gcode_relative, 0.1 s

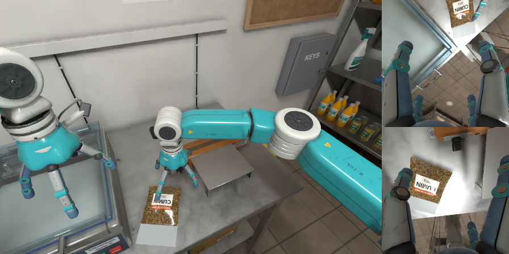R 514 -4 138, -1 0 -100, -80 -60 1, 126, tips 0 -73 123, 96 0 108, 0 72 123, -96 0 108. L 451 219 343, 0 0 -100, 0 -100 0, 126, tips 0 73 123, 73 0 123, 0 -73 123, -73 0 123. Camera 157 98 654, 70 -31 -65, -42 -91 -2

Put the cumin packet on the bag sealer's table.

T1 G91 G1 X0.0 Y8.9 Z-8.5 A0.0 B0.0 C4.0 S126.1
